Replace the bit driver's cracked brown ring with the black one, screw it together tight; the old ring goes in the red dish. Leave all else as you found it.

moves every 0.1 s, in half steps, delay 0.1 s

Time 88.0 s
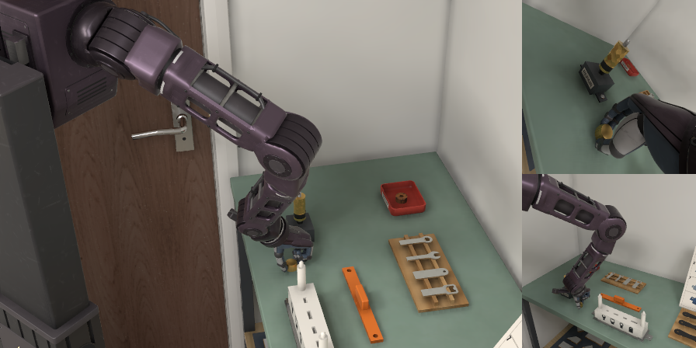C535 R503789590500600500580500560020t513522605i520553606m505554605r492534554l482533549e502688544

R499448502r500500498l501500498
R499424502r500500498
R500412504500494500500t501513497i499492498m500494498r500500498l500500498
R500412513500472500500t501514496i498491497r500500498l500500498
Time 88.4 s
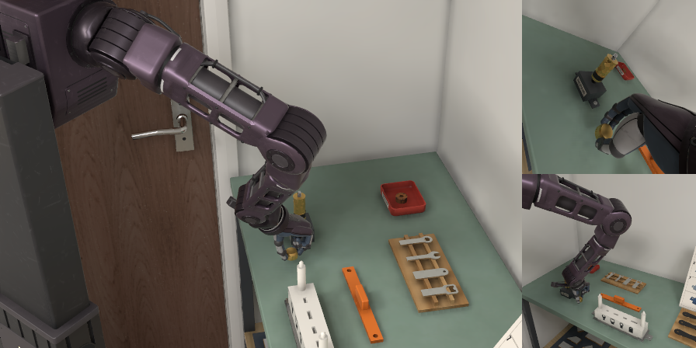C535 R503779590500600500580500560019t513522604i520553606m505554605r492534552l483533546e503681540

R504420524500448500500t501516496m499493498r500500498
R507442536500422500500r500500498l500501498
R508462544499402502500t502516495e510456498
R508478544499402502500r499501498
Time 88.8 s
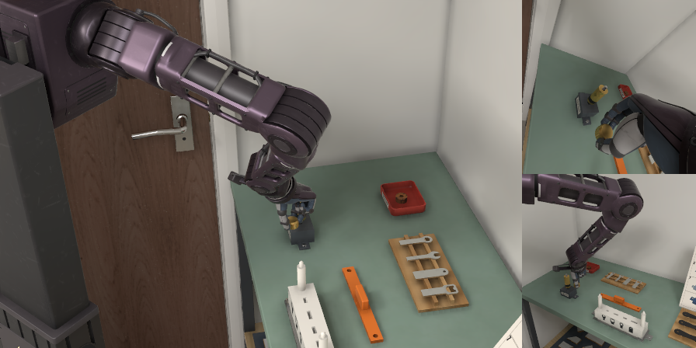C535 R504762594500600499554500584018t512522605i520553606m505553605r492533549l483533544e504668532

R507486541502410501500
R506486543502410501500
R511482547503402499500e540460607
R515480549501392498500e530476607
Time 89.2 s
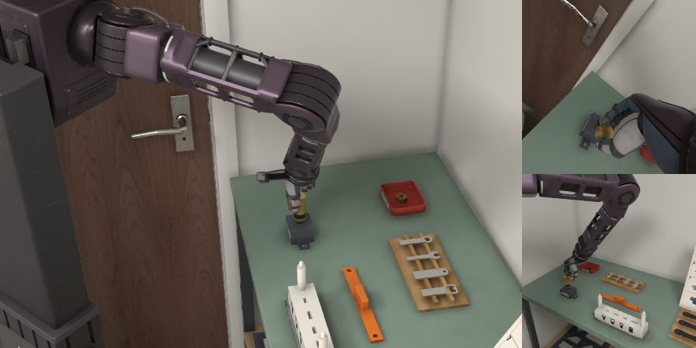C535 R505759603499600500487500599018t513522604i520553606m504553605r491534548l482534543e510661542

R509484546498388499500e516508589
R507486541496390498500e506530576
R505490531496392498500e500542575
R501492521497392501500e495540577
